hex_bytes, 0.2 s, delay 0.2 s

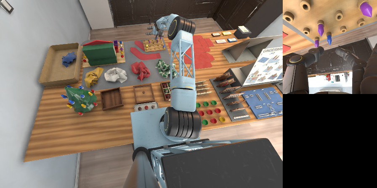R 189 789 1151, 9 80 59, -94 -13 31, 32, tips 0 -29 176, 30 122 159, 0 27 177, -30 125 157. Base. Camera 1655, 0 90 43, 100 0 0

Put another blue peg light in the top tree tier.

84D7FF87A800800800CE280082980E8008008008007EE80E800800800800800800
